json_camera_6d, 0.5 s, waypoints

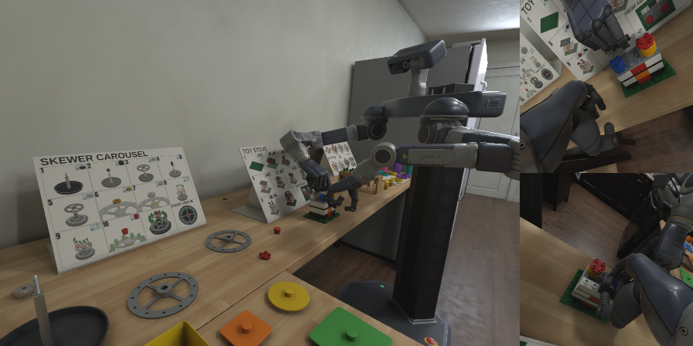R 236 76 981, 10 95 28, 72 12 -68, 4, tips 18 33 107, 19 59 108, 7 45 63, -10 43 55, -22 42 51. L 272 129 834, -2 98 22, 82 14 -55, 14, tips 18 -27 106, 17 -67 108, 7 -43 74, -10 -40 66, -22 -39 60. Base. Camera 373, 2 -98 -21
{"right": {"position": [0.236, 0.076, 0.981], "rotation": [0.685, -0.269, 0.677, 0.722, 0.125, -0.681], "gripper": 0.004, "thumb": [0.018, 0.033, 0.107], "index": [0.019, 0.059, 0.108], "middle": [0.007, 0.045, 0.063], "ring": [-0.010, 0.043, 0.055], "little": [-0.022, 0.042, 0.051]}, "left": {"position": [0.272, 0.129, 0.834], "rotation": [0.572, -0.166, 0.803, 0.820, 0.142, -0.555], "gripper": 0.014, "thumb": [0.018, -0.027, 0.106], "index": [0.017, -0.067, 0.108], "middle": [0.007, -0.043, 0.074], "ring": [-0.010, -0.040, 0.066], "little": [-0.022, -0.039, 0.060]}, "base": [0.000, 0.000, 0.000]}

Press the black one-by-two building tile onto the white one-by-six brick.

{"right": {"position": [0.237, 0.080, 0.982], "rotation": [0.685, -0.269, 0.677, 0.722, 0.125, -0.681], "gripper": 0.000, "thumb": [0.020, 0.044, 0.101], "index": [0.021, 0.049, 0.103], "middle": [0.007, 0.045, 0.063], "ring": [-0.010, 0.043, 0.055], "little": [-0.021, 0.042, 0.051]}, "left": {"position": [0.272, 0.129, 0.834], "rotation": [0.572, -0.166, 0.803, 0.820, 0.142, -0.555], "gripper": 0.014, "thumb": [0.018, -0.026, 0.106], "index": [0.018, -0.067, 0.107], "middle": [0.007, -0.044, 0.074], "ring": [-0.010, -0.040, 0.066], "little": [-0.021, -0.039, 0.060]}, "base": [0.000, 0.000, 0.000]}
